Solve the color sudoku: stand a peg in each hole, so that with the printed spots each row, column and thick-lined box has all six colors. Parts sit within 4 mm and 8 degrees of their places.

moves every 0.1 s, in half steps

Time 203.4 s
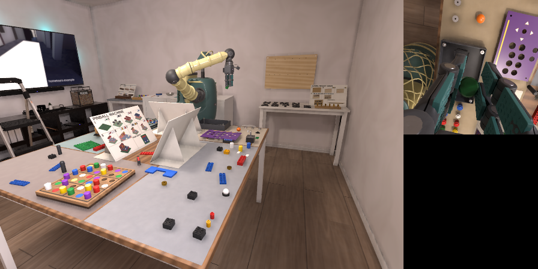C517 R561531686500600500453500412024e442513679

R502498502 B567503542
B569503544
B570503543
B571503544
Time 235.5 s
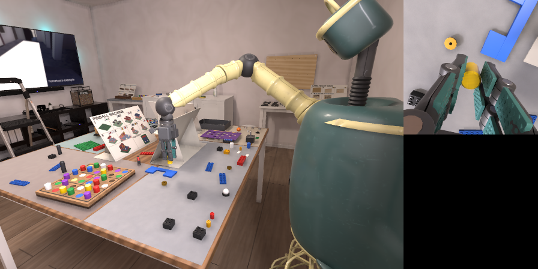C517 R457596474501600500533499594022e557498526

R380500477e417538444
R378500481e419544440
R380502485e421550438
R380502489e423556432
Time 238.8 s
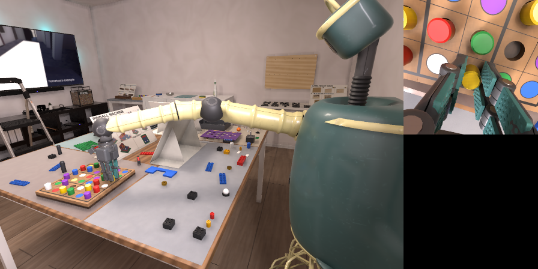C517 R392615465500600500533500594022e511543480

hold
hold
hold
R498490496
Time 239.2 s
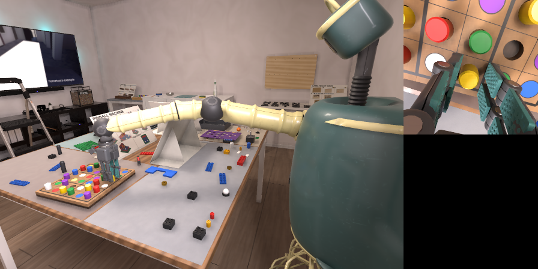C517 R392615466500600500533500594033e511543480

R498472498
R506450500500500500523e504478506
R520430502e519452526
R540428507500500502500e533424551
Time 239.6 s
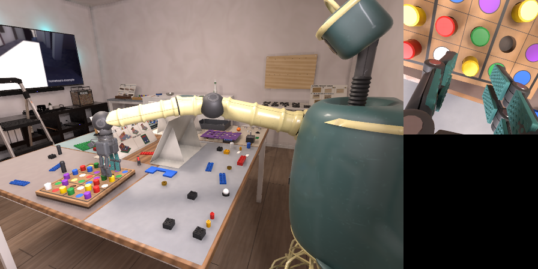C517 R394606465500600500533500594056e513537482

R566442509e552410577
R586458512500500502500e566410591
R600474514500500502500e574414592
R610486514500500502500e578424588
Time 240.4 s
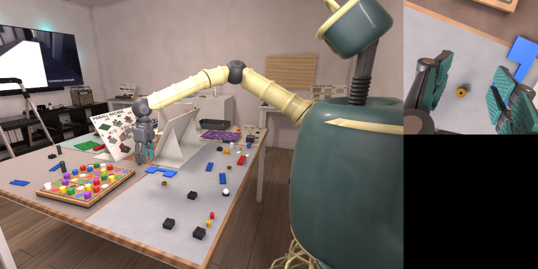C517 R435595471494600502533500594056e544503517

R612500520e581458556
R610500524500500500500e583462554
R607500532500500502500e585468554
R607500538502500502500e589472554
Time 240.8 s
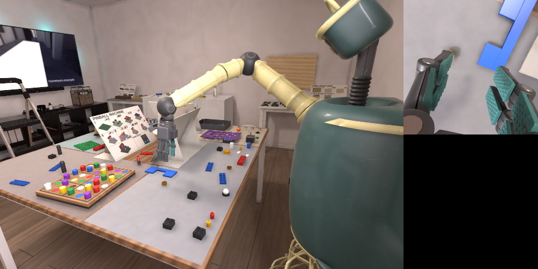C517 R459595477491600503533500594056e563494529

R603500544502500502500e591478552
R599502550500500502500e593484552
R595502558500500502500e597492552
R593500564502500502500e599498550
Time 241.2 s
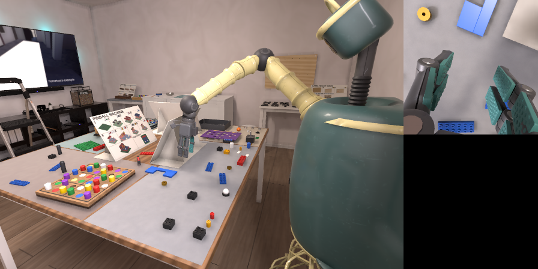C517 R481595488488599503533501594056e584490540

R589500570502500502500e603504550
R584500576e605510550
R580502580502500502500e605518548
R576502584e609524546
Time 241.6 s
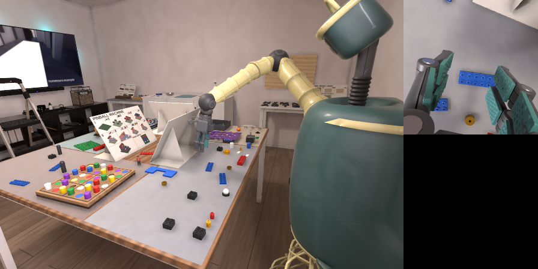C517 R500595504485599504533501594056e608492551

R574500586502502502500e609530542
R570500590502502502500e609538538
R566502593504500502500e607544534
R562502595504500502500e603550530
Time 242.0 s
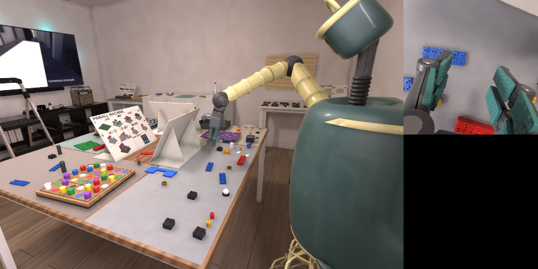C517 R516595523482598505533501594056e632501560

R558500595502500502500e601552526
R558500597502500502500e600558520
R558502597502500502500e598566518
R560502597504502502500e594568514
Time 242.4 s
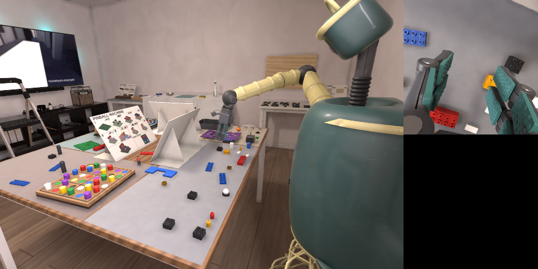C517 R528595543480598506533501595056e655514565

R560502599504502502500e590572510
R558504597
R558514595502500500500
R556524591502500502500
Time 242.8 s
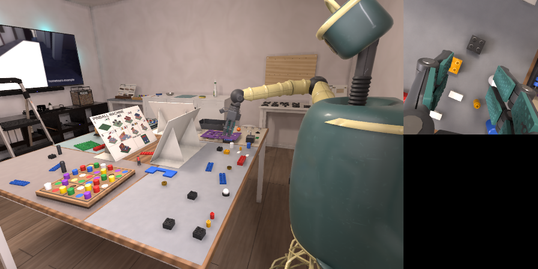C517 R541597564478597507533501594056e674531566

R546536575
R533544555
R517542530
R506530510
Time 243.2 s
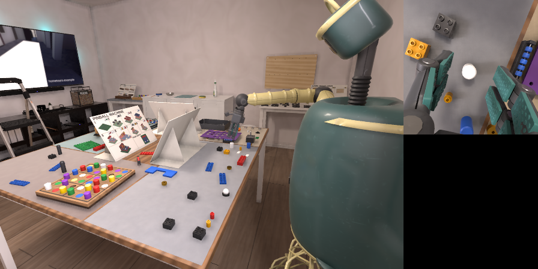C517 R549605577477597506533502594056e682543567

R502514500
R500504498502500500500
hold
R500500502
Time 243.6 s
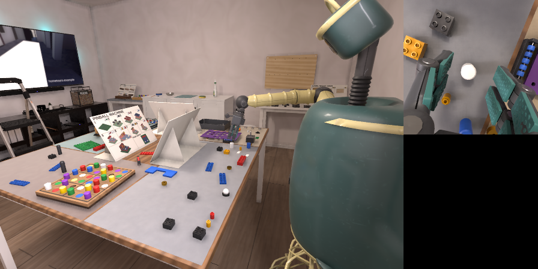C517 R549607577477597507533501594056e683544567

hold
R498498498502500500486
R494504498
R486516500e486490504
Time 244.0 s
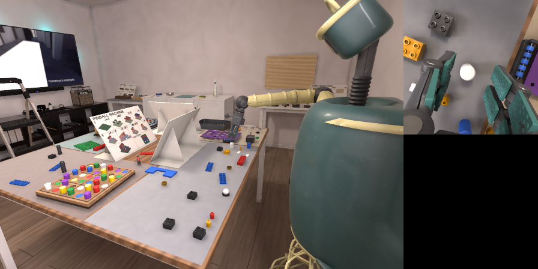C517 R549608577477597508533500594042e682543567

R482528502e480490506
R486536504
R492534502
R496528500
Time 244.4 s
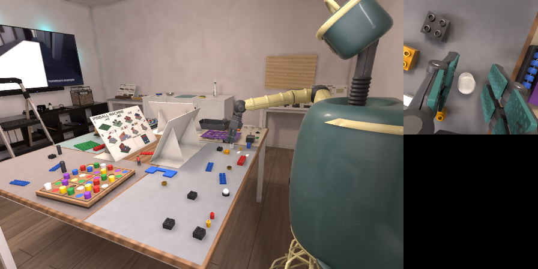C517 R546615578477597508533500594042e678541568

R498522500
R498514498502500500475
R498506498
hold
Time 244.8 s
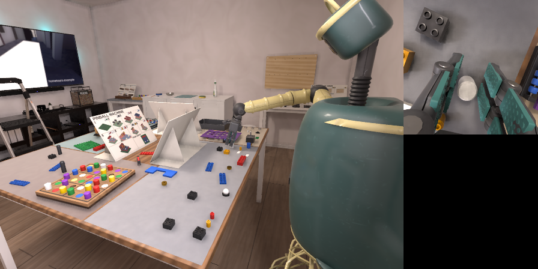C517 R545618578477597509533499594024e677541568

R502498500
hold
R500486498500500500492
R500464498
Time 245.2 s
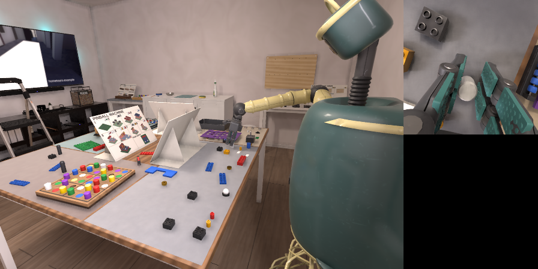C517 R545617578477597509533499594024e677541568

R498440494
R494422488
R481420468e486466498
R463432443e466448499
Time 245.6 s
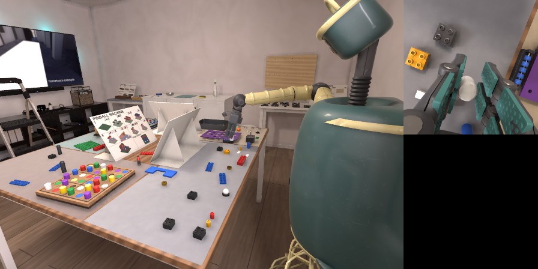C517 R544602574477597509533499594024e677537567

R450456421500500500500e446428497
R440474405e432420495
R436486397e420422492
R436496397e412426490
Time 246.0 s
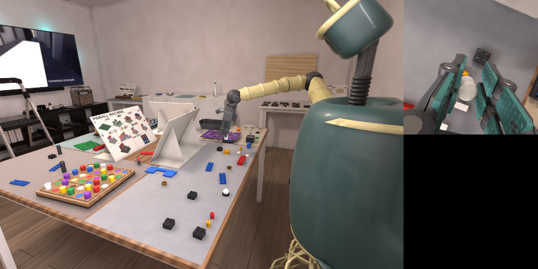C517 R531595555477597510533498594024e662519566

R436500395e408432488
R434500395e402436484
R432500395e396440478
R432500395e395446474
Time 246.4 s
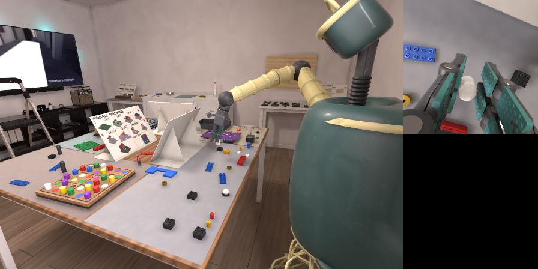C517 R517595532477597510533498594024e640504562

R432500397e393450470
R428500400e391454464
R424500404e387462460
R418500408e387468456
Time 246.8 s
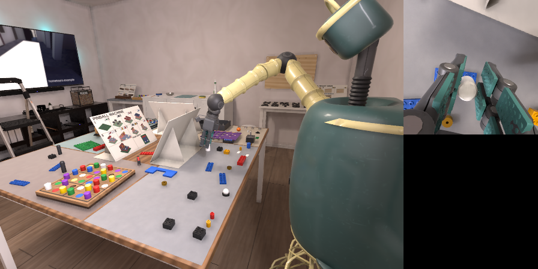C517 R501596510477597510533498594024e614493553

R414500414496500502500e387476452
R408500422e391484452
R401500430e391492450
R397500436e393500448
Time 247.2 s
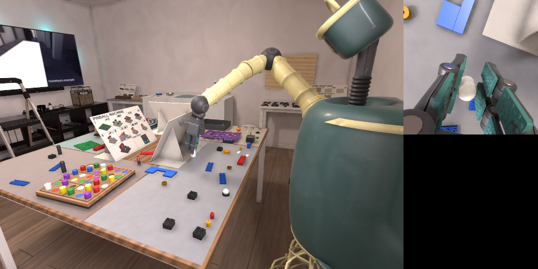C517 R481596493477597509533499594024e589489542

R391500444e397510448
R387498452e401518450
R383498463e405524452
R381498473e409530452
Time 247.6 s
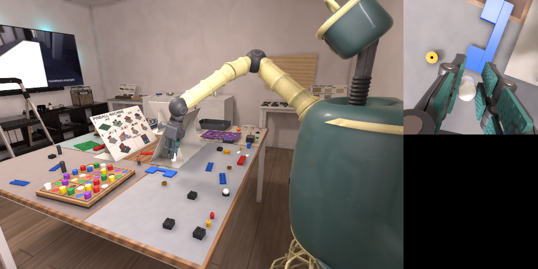C517 R457596482478597509533499594024e567492531

R378500481e415538454
R378500491e417542454
R376500497e419548454
R376498501e421552452
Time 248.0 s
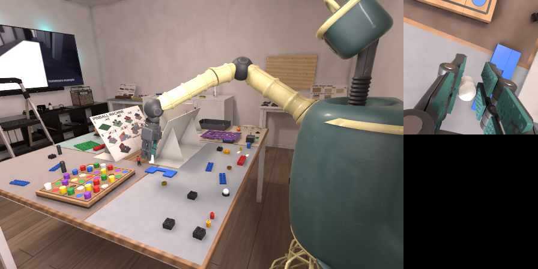C517 R431596479478597508533500594024e548502521

R376500505e419558446
R378500505e421562440
R378504505e421570434
R380510505e418578424
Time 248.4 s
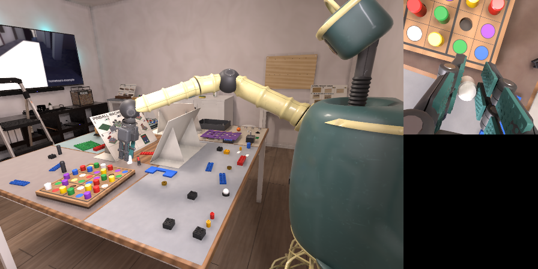C517 R404596479478597508533500594024e530516507

R394518506e428578424
R414528506e439576431
R442530507
R470528505
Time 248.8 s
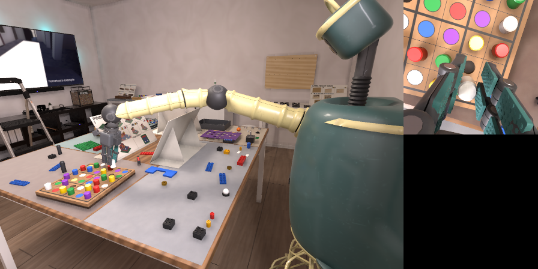C517 R385602479477597508533500594024e517533492

R488516504502500502500
R496506504
hold
hold
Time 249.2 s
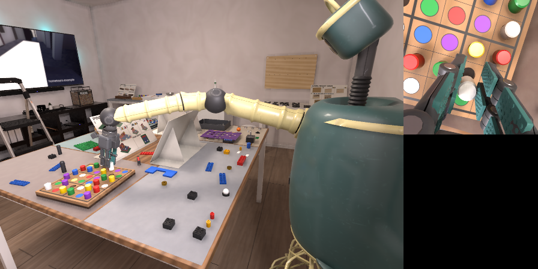C517 R384604480477597508533500594024e516535491

hold
R502498504
R500502504
R496512504
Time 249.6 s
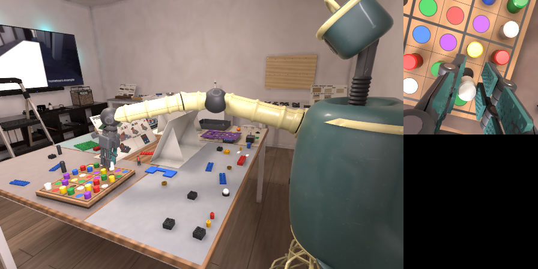C517 R384604480477597508533500594024e516535491

R492522504
R492526504
R494524504
R496520502
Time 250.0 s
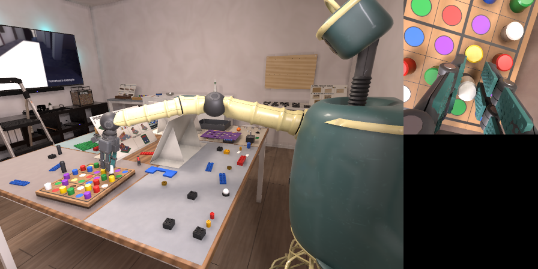C517 R382610481477597508533500594024e514539490

R500518500
R500516500
R500514502
R500518502
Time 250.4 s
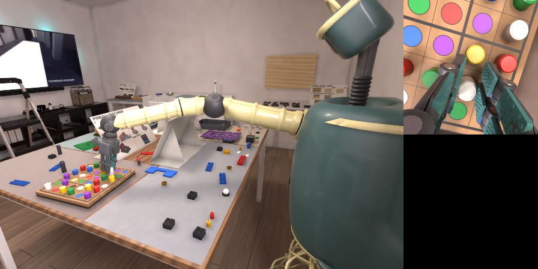C517 R382612481476597508533500594024e514541489

R500522502
R500522502
hold
R502500504
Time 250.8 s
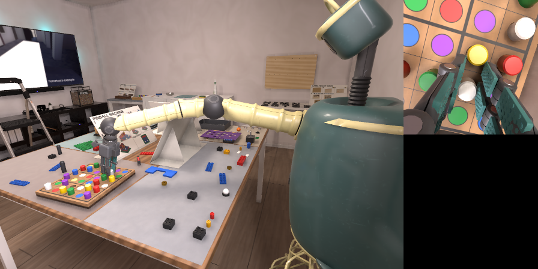C517 R382615481476597508533500594024e514542489

hold
hold
hold
R502498502e498490490
Re496476478
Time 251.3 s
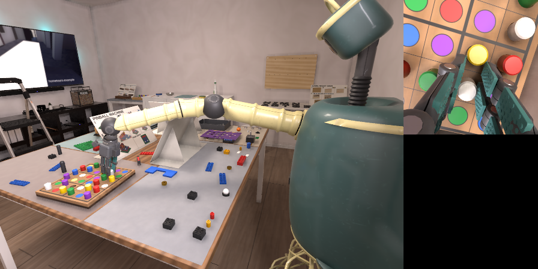C517 R382615481476597508533501594024e514541489

Re497470472
Re497470470
Re497472466
Re497476466
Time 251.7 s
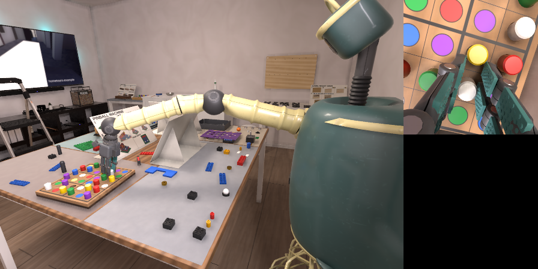C517 R382615481476597507533501594024e513535483

Re497478464
Re495480462
Re495482462
R500498502e495486462
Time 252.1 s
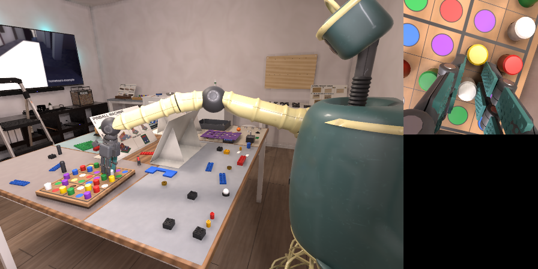C517 R382615481476597507533501594024e512531476

Re495488460
Re497488460
Re497490460
hold
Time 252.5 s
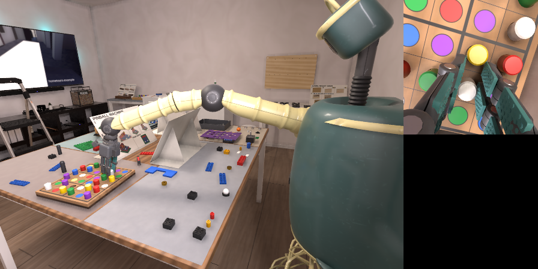C517 R382615481477597507533501594024e511529468

hold
R500500502502500500510
R500496502
R500480504e504494508
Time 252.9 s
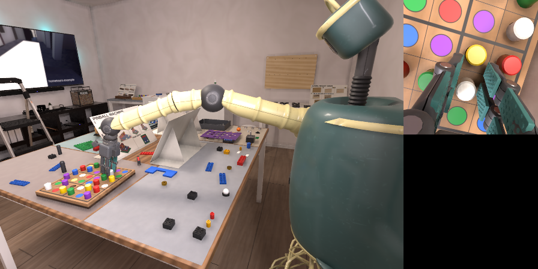C517 R382615482476597508533500594034e511529467

R502458500502498500522e508480510
R514436498502500502500
R530426497500504502500
R560434497500504502500e550392517
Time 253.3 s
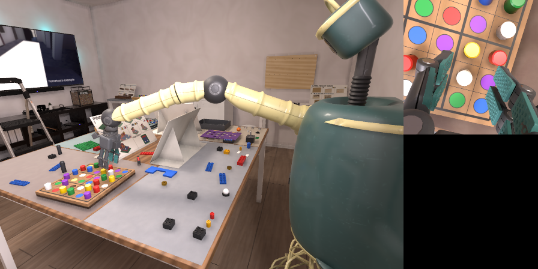C517 R385603481475596509534499594056e515517468

R586452496500504502500e566376521
R602470494500504502500e572378510
R608484492502506502500e570390498
R608494494502506500500e568404489
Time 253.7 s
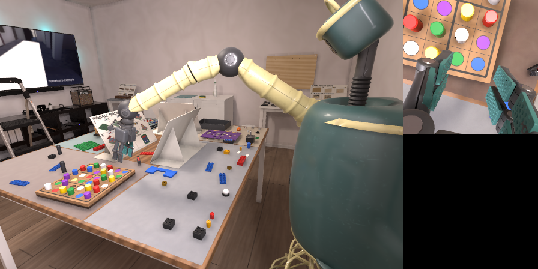C517 R406596480473596512538499593056e531491470

R608498496500506500500
R610500500500508502500
R612500502500508502500
R612500506502506500500
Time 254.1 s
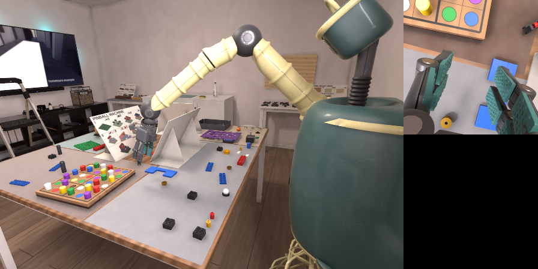C517 R430595480471595514542500591056e546473465

R608500512502508500500
R606500518502508502500
R606500524502508502500
R605500532502508502500
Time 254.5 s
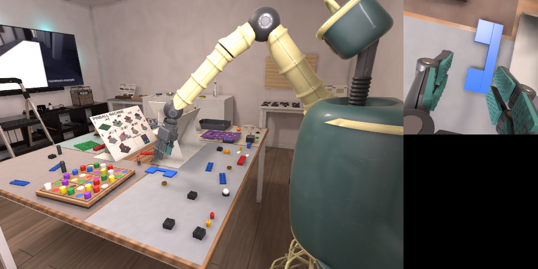C517 R454595484469594517547500588056e560461461

R603500538502508502500
R601500542502508502500
R599500544502508502500
R595500548502508502500
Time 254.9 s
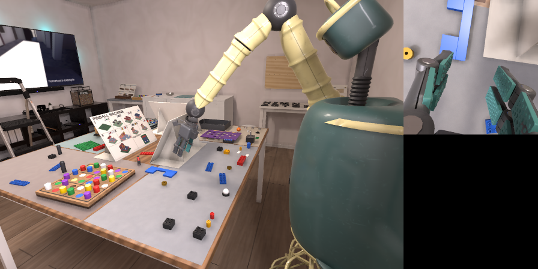C517 R476595493468592520553500585056e572452459

R595498554504510502500
R595500560504510502500
R591500560504508502500
R589500562504508502500
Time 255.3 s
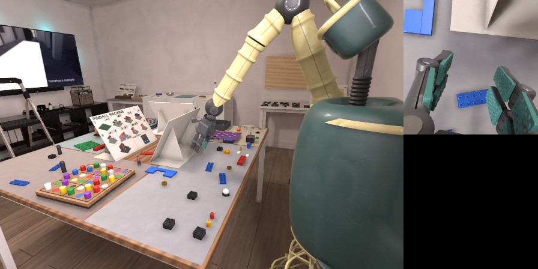C517 R497595505466591524558500582056e583447460

R589498566504510502500
R587498566504510502500
R585500568504508502500
R585500570504508502500
